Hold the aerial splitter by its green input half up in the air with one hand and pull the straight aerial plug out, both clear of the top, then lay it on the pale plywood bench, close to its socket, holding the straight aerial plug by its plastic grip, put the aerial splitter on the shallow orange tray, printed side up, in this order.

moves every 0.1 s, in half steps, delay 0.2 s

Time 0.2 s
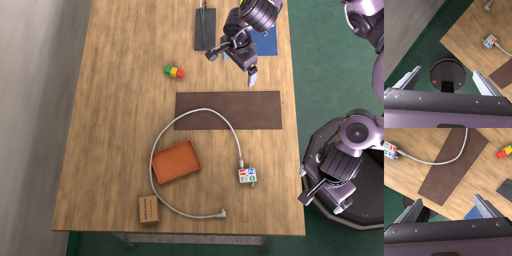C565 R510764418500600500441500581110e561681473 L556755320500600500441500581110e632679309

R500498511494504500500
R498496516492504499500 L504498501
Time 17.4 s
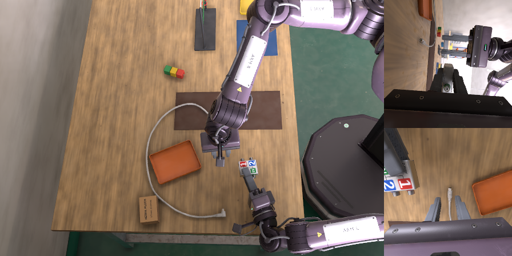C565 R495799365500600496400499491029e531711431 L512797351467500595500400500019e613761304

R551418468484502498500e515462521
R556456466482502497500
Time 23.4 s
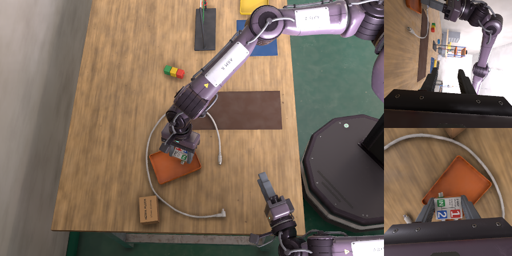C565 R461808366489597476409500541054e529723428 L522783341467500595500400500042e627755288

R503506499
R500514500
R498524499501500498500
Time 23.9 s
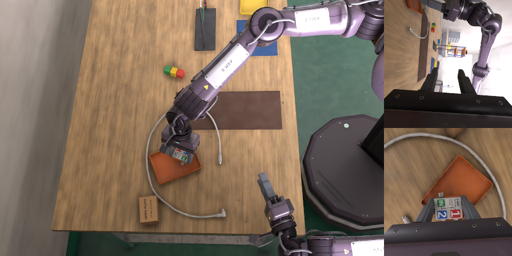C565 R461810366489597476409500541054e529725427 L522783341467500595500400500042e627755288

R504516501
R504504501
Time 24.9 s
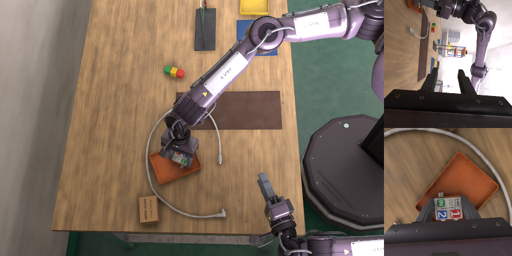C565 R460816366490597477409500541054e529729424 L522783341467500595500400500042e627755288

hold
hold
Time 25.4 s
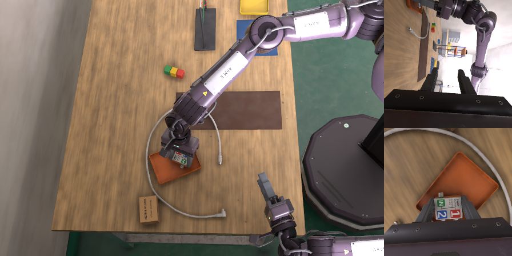C565 R460816366490597477409500541054e529728424 L522783341467500595500400500042e627755288

hold
R506496502
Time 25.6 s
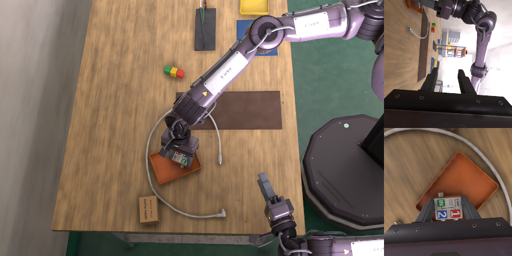C565 R460816366490597477409500541061e529728424 L522783341467500595500400500042e627755288

R507486505
R508470507
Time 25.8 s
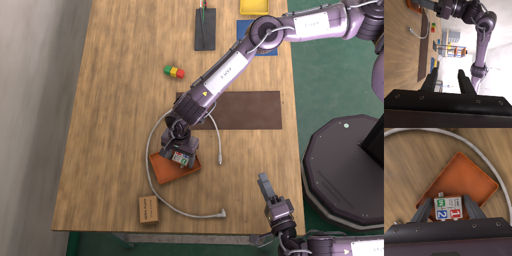C565 R460816366490597477409500541068e529728424 L522783341467500595500400500042e627755288

R512448513
R519430518e501458530
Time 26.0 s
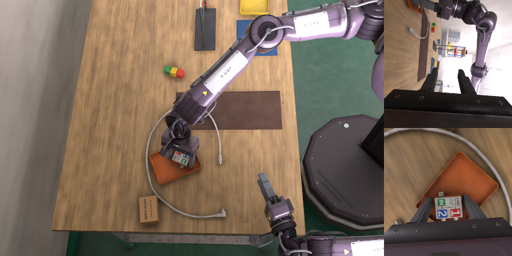C565 R460815366490597477409500541068e529728425 L522783341467500595500400500042e627755288

R530424522e504450540
R537428521e505458541
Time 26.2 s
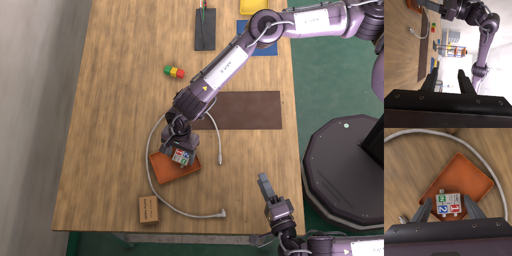C565 R461810367490597477409500541068e528725428 L522783341467500595500400500042e627755288

R530448516
R522468509
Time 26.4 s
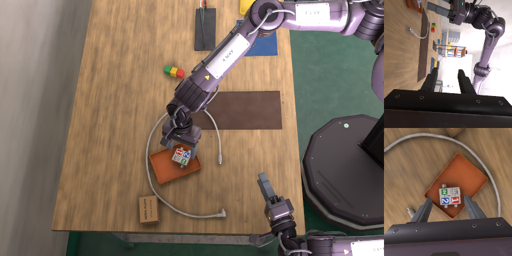C565 R464802370489597476409500541068e529719434 L522783341467500595500400500042e627755288

R512484503
hold
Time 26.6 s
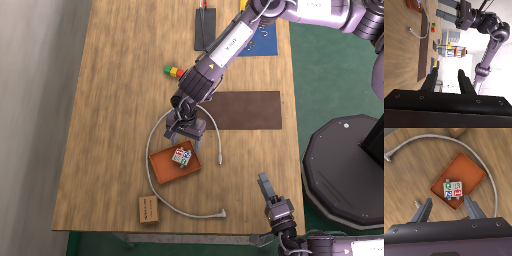C565 R467795372489597476409500541068e530715439 L522783341467500595500400500042e627755288

hold
hold
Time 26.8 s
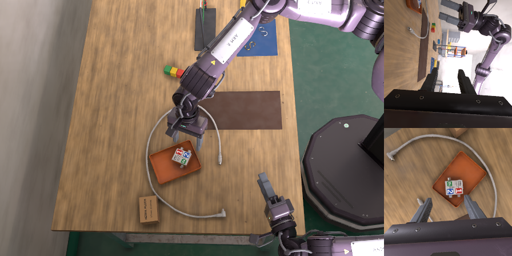C565 R468794372490597477409500541068e530714440 L522783341467500595500400500042e627755288

hold
hold
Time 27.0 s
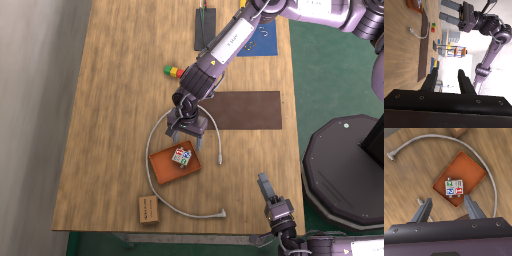C565 R468794372490597477409500541068e530714440 L522783341467500595500400500042e627755288

hold
hold
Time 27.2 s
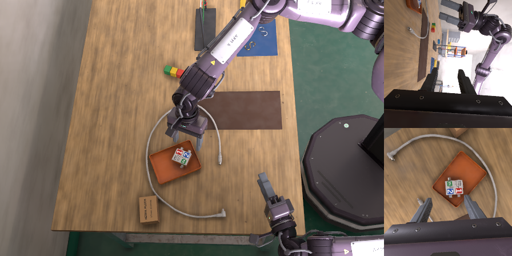C565 R468794372490597477409500541068e530714440 L522783341467500595500400500042e627755288

hold
hold
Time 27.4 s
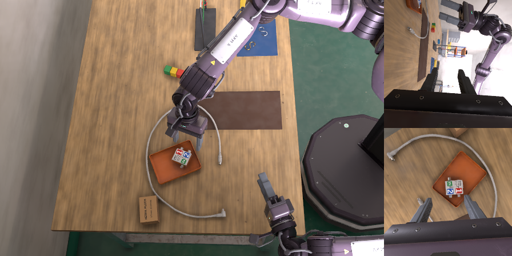C565 R468794372490597477409500541068e530714440 L522783341467500595500400500042e627755288

hold
hold
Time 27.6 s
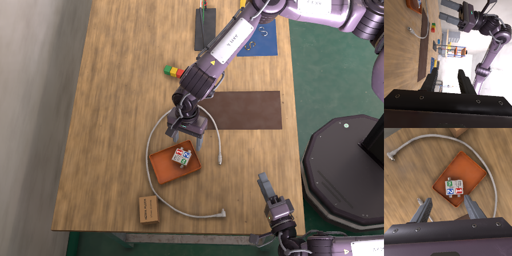C565 R468794372490597477409500541068e530714440 L522783341467500595500400500042e627755288

done
